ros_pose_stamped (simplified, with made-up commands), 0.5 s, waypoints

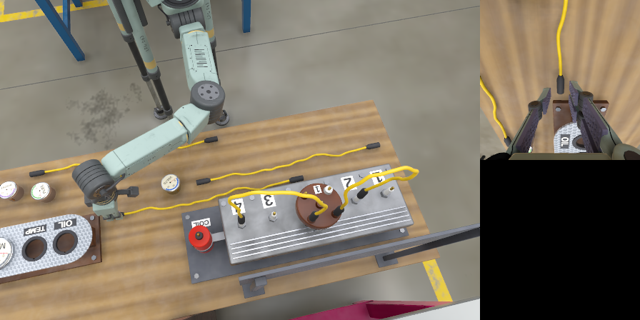R 624 -507 72, -7 -16 -99, 92 -39 0, 32. Base. Camera 1036 -333 1022, -32 21 -92, 57 82 -1
pose: {position: {x: 0.6237, y: -0.5073, z: 0.0718}, orientation: {x: 0.830, y: 0.551, z: -0.071, w: 0.047}}
gripper: {position: 0.0322}
base: {forward: 0.0000, left: 0.0000, turn_left: 0.000}

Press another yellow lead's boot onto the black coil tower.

pose: {position: {x: 0.6225, y: -0.5128, z: 0.0378}, orientation: {x: 0.830, y: 0.551, z: -0.071, w: 0.048}}
